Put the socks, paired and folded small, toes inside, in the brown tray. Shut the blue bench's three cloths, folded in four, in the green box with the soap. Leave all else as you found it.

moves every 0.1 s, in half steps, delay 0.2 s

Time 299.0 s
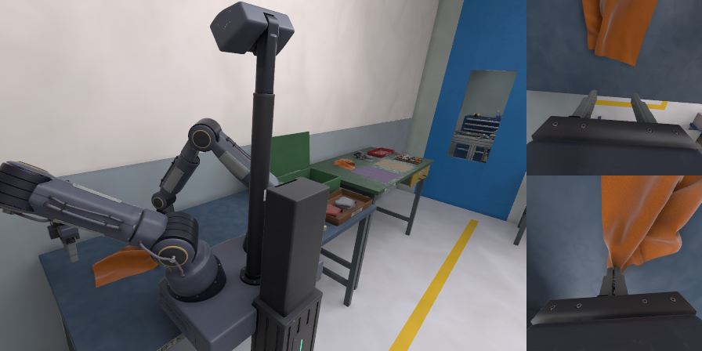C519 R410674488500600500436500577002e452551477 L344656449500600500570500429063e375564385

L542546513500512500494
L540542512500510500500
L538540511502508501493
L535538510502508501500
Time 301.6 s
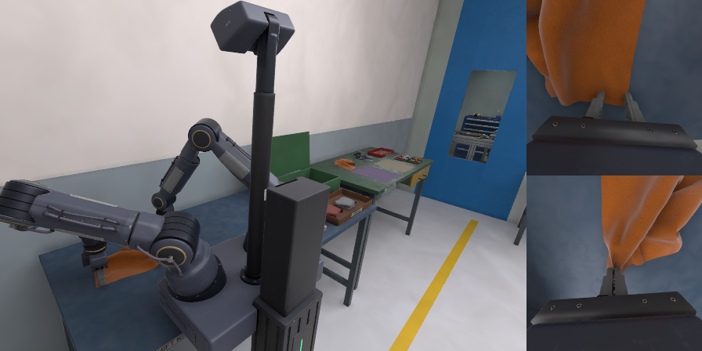C519 R410675488500600500436500577002e452551477 L361684455500600500559500419033e367578393

L503506499500500500495
hold
L503506499500500500496
hold
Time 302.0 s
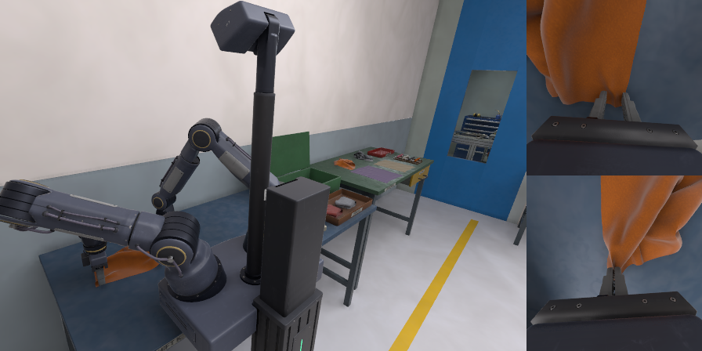C519 R410675488500600500436500577002e452551477 L361684455500600500559500419027e367578393

L503506499500500500496
hold
L503506499500500500495
hold
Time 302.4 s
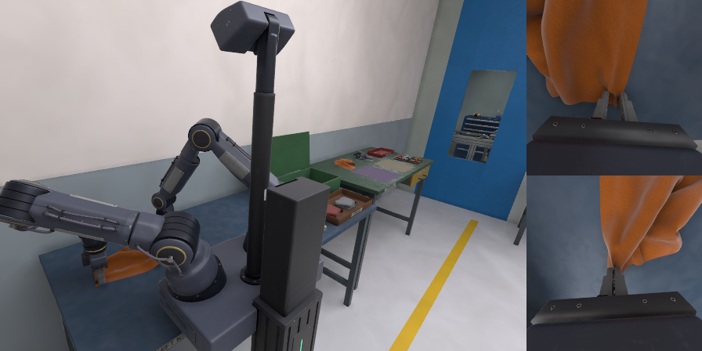C519 R410675488500600500436500577002e452551477 L361684455500600500559500419020e367578393

L503506499500500500496
hold
L503506499500500500497
hold
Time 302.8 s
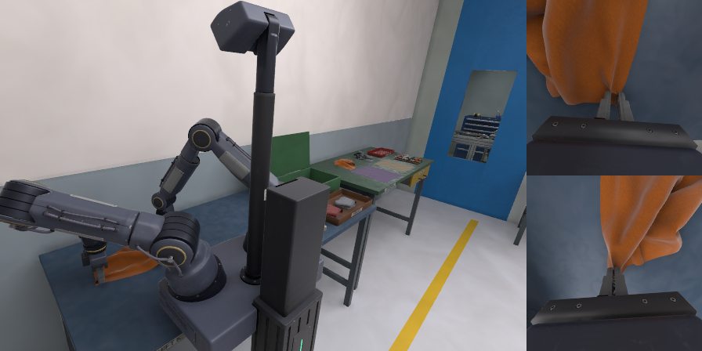C519 R410675488500600500436500577002e452551477 L361684455500600500559500419012e367578393

L504506499500500500497
hold
hold
hold
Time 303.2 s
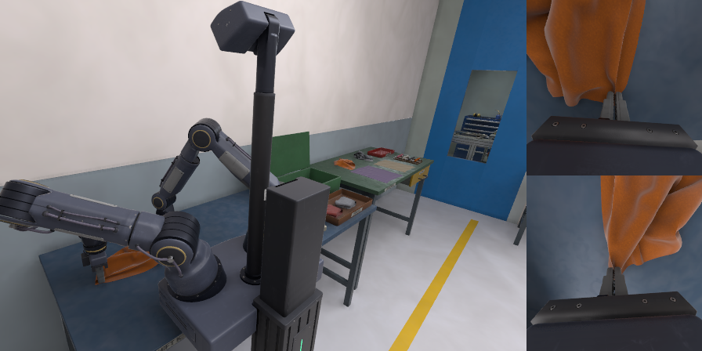C519 R410675488500600500436500577002e452551477 L361684455500600500559500419003e367578393

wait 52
R501490504 L502490501
R497480508500498500500 L502470501500498500500
R497468509 L501450504500498500495e512474491
R499462510 L502438505500496500500e515470488
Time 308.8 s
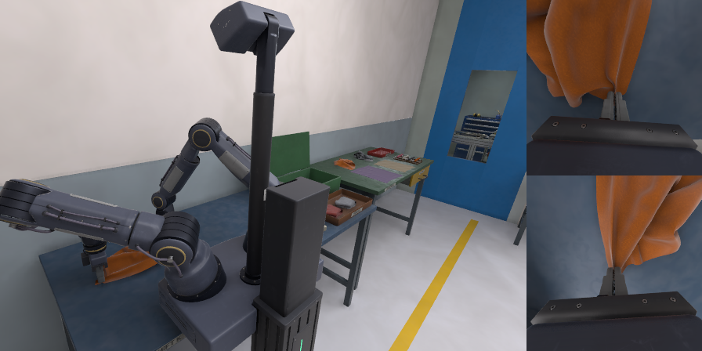C519 R410673489500600500436500577002e452550477 L361683455500600500559500419002e367577393

R499458510500498500500 L503432503e517466489
R498454512 L503428503500496500500e520460490
R500446513499498502500 L507426505e522458491
R504442512499498502500 L511426504501496498500e524460492
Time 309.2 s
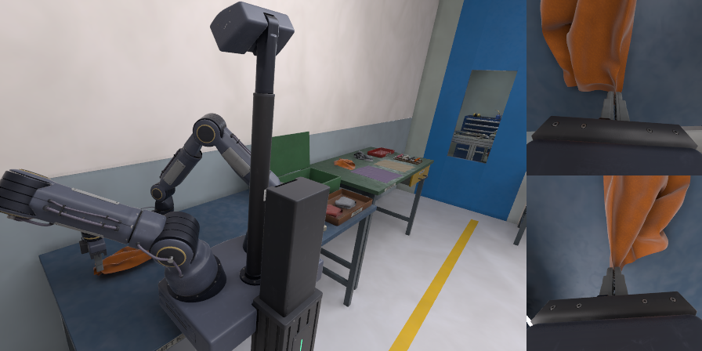C519 R409666491500600500435500576002e456547478 L361670456500600500561500421002e370571391

R508432513499498502500 L513418507501496498500e527458490
R510426514499498502500 L514414507501496498500e529458491
R513422517497498501500 L518412510501496496500e530458492
R514418520497496501500 L521412512503496497500e530460492
